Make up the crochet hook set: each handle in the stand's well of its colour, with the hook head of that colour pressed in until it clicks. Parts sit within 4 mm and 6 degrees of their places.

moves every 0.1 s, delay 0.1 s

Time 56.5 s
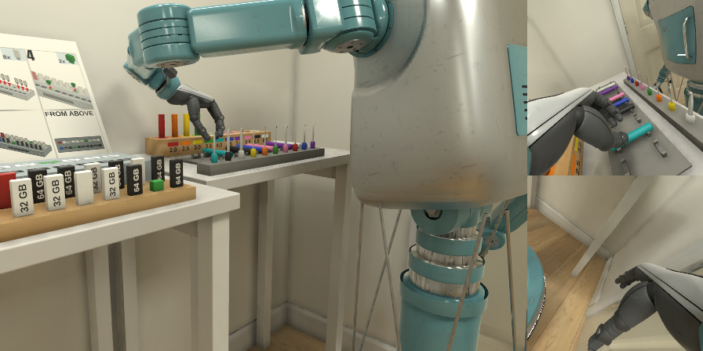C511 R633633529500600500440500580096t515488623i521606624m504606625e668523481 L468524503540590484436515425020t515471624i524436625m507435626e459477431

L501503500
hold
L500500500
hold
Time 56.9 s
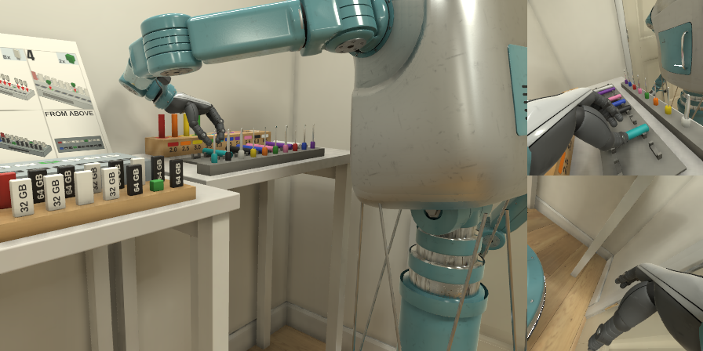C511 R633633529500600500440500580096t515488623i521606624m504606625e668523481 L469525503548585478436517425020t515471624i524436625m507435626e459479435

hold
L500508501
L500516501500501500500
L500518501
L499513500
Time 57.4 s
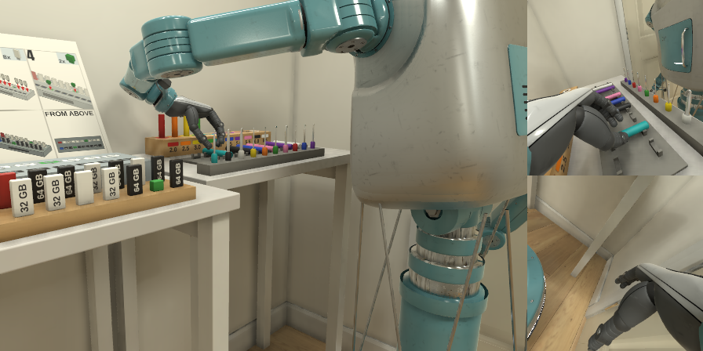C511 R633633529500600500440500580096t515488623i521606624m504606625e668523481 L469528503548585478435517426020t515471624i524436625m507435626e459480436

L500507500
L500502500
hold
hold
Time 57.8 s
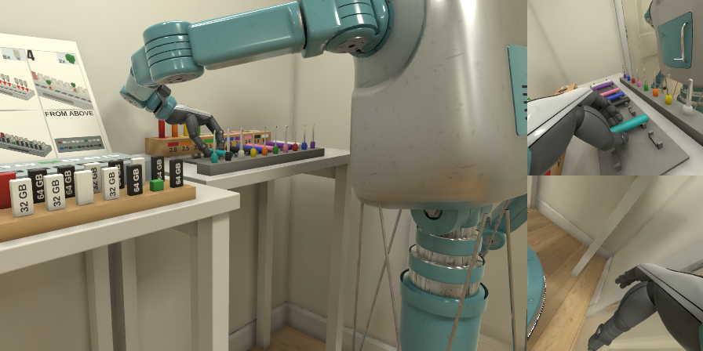C511 R633633529500600500440500580096t515488623i521606624m504606625e668523481 L469532503548585478435517426020t515471624i524436625m507435626e460482437

L500501500t500495500i500504500m500506500
L500502500
Lt500495500i500505500m500506500
Li500505500m500501499
Lt499500500i500505500
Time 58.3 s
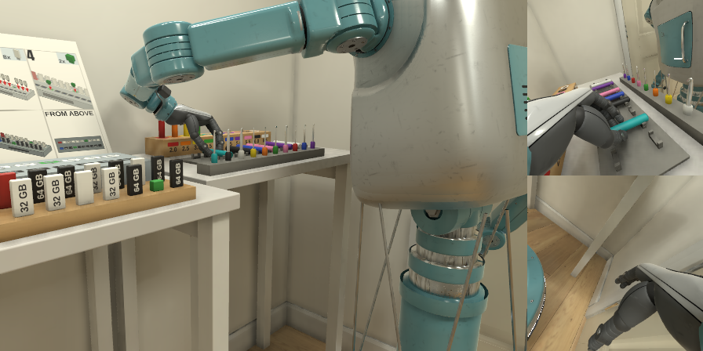C511 R633633529500600500440500580096t515488623i521606624m504606625e668523481 L469532503547585478435517426013t516467625i524439625m507439626e460482437

Lt500496499i500501500m500503499
Lt500492497i499502498m500506498
L500499499501500501500t501488496i499503498m499507498
L501488499504499507500i499504498
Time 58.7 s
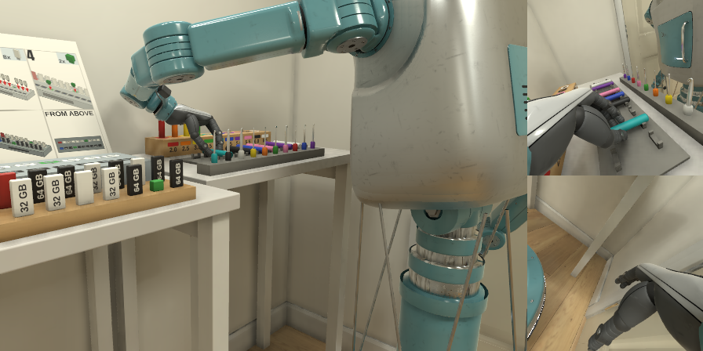C511 R633634529500600500440500580096t515488623i521606624m504606625e668523481 L469532503547585478435517426011t516466624i524440625m507440626e460482437

L501476499508498513500e499480473
L502466498510497516500e500475468
L503461498510497516500t500490497
L503460500510497516500
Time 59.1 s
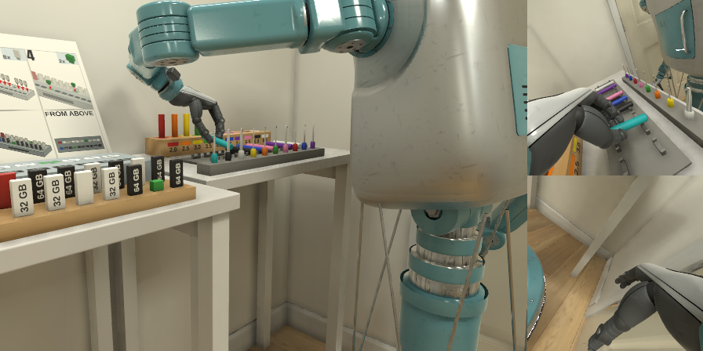C511 R633633529500600500440499580096t515488623i521606624m504606625e668523481 L469522503531594489434513426010t516466624i524441625m506440626e459475428

L503461503510497516500
L505463509510497515500
L506466516510497515500
L507471523510497516500
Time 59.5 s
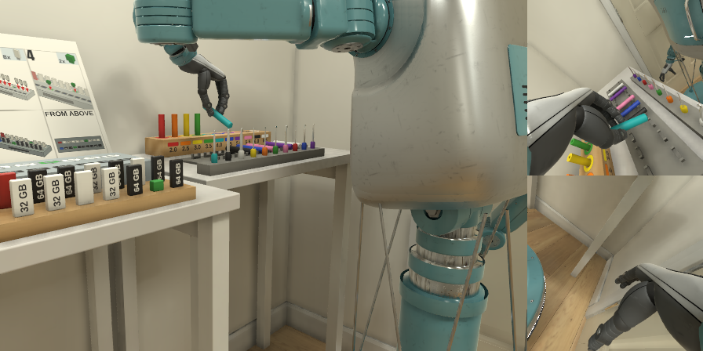C511 R633633529500600500440500580096t515488623i521606624m504606625e668523481 L470506506509600504435509424010t516466624i524441625m506440626e461469419

L508477528510497516500
L509483532510497516500
L509488534510497516500
L508491536511497516500
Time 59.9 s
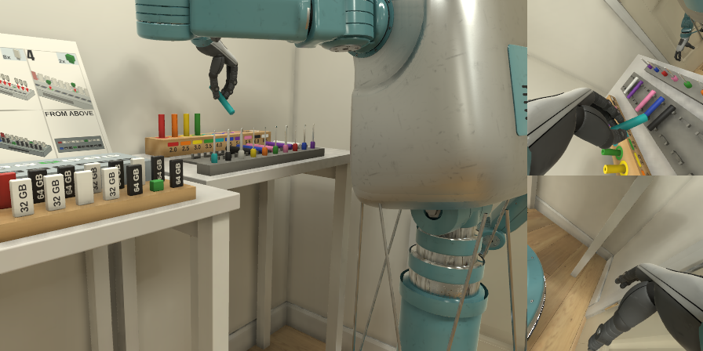C511 R633633529500600500440500580096t515488623i521606624m504606625e668523481 L472497518485597518437504422010t516466624i524441625m506440626e460466422

L506493536511497516500e496496522
L501497536510497516500
L496502536510497516500
L488508533511497516500
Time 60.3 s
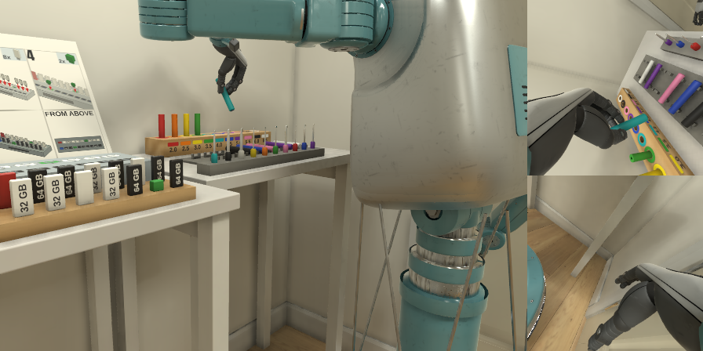C511 R633633529500600500440500580096t515488623i521606624m504606625e668523481 L473495534462587531440502420010t516466624i524441625m506440626e458465432

L482515528511497516500
L478521523510497517500
L478525519510497517500
L484526514510497517500
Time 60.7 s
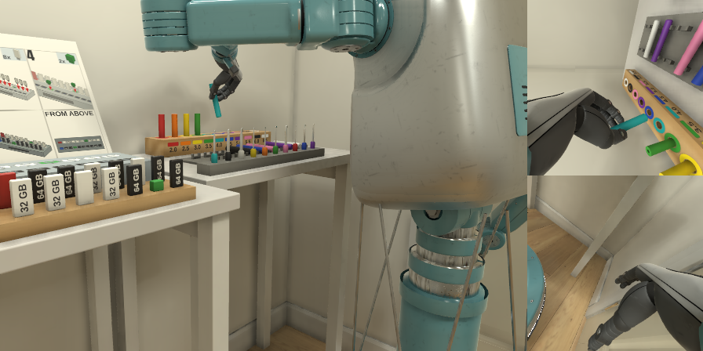C511 R633633529500600500440500580096t515488623i521606624m504606625e668523481 L465500546442570541443500418010t516466624i524441625m506440626e458470439

L490524508509497516500
L495518503506498510500
L498512500
L499506500
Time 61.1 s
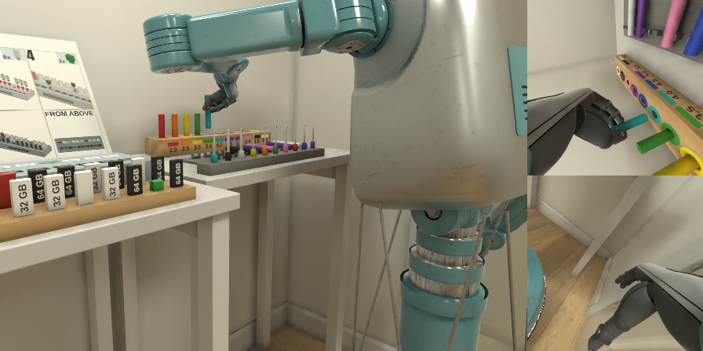C511 R633633529500600500440500580096t515488623i521606624m504606625e668523481 L461508549430555545446500416010t516466624i524441625m506440626e459478440

hold
L500501500t499490497i499504499m500506497
hold
hold
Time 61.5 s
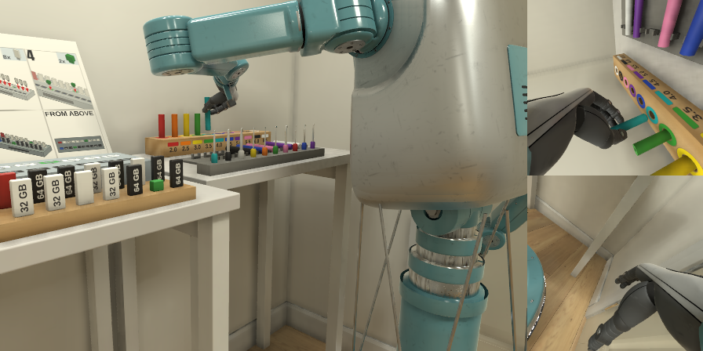C511 R633633529500600500440500580096t515488623i521606624m504606625e668523481 L461509549429555545446500416010t516466624i524441625m506441626e459479440

hold
L501506499498500502500
L502510499497500503500
L502511499497500502500
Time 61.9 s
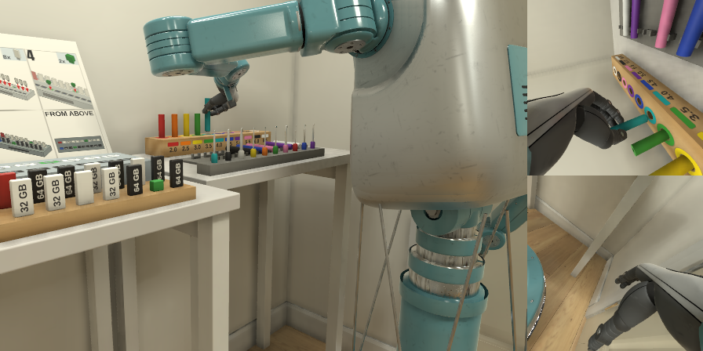C511 R633633529500600500440500580096t515488623i521606624m504606625e668523481 L461511549429554544446497416010t515466624i523441625m506440625e459479440

L500510500
L500512500
L500515500
L500516499
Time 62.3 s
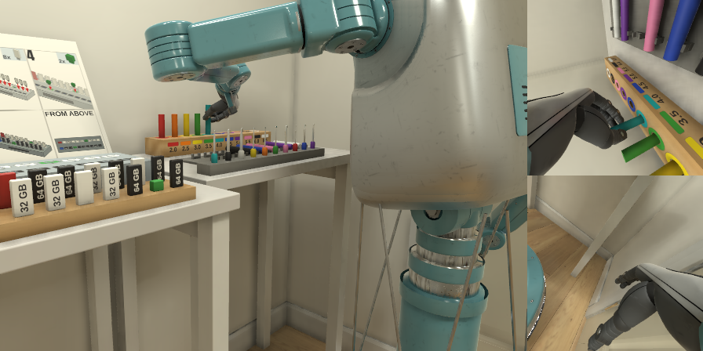C511 R633633529500600500440500580096t515488623i521606624m504606625e668523481 L461514549428554543446495416010t515466624i523441625m506441625e459481441

L500514500
L500509500
L500505500
hold
